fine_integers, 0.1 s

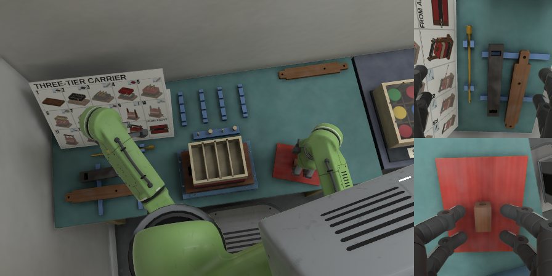R 291 -179 53, 0 0 -100, -94 33 0, 40, tips 18 -28 147, 18 28 147, -18 28 147, -18 -28 146. L 389 365 161, 0 0 -100, -100 -1 0, 126, tips 18 74 147, 18 -74 147, -18 -74 147, -18 74 147. Base. Camera 94 152 1235, 26 -3 -96, -15 -99 -1
29148,-17861,5321,-18167,25614,69,4002,1842,-2780,14676,1842,2822,14672,-1842,2845,14698,-1842,-2833,14644,38893,36480,16079,-22321,22065,24,12610,1842,7399,14658,1842,-7401,14657,-1842,-7401,14657,-1842,7405,14655,0,0,0

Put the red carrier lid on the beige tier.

29124,-17817,3888,-18155,25605,55,4012,1842,-2705,14673,1842,2798,14665,-1842,2855,14692,-1842,-2843,14638,38899,36463,16083,-22319,22063,32,12610,1842,7400,14657,1842,-7408,14653,-1842,-7408,14653,-1842,7408,14653,0,-11,0
